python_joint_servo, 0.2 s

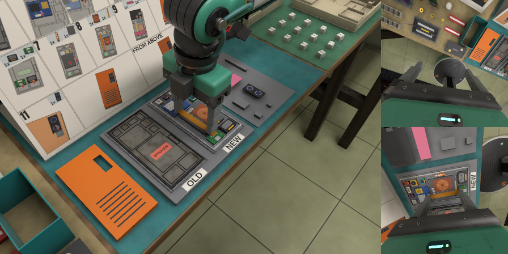R joints 89 52 -96 120 -93 85 -8, 488 -214 39, 0 0 -100, -97 23 1, 72. L joints 103 45 -81 113 -74 103 -109, 499 183 234, 0 0 -100, 0 -100 0, 110. Torso joints 530. Camera 306 128 467, 31 -56 -77, -87 -49 1
right.servo_j([1.562, 0.901, -1.671, 2.099, -1.628, 1.478, -0.135])
right.gripper.move(0.072)
left.servo_j([1.790, 0.779, -1.406, 1.977, -1.298, 1.797, -1.900])
left.gripper.move(0.110)
torso.move(0.530)

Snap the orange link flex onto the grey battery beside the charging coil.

right.servo_j([1.552, 0.895, -1.676, 2.095, -1.639, 1.471, -0.132])
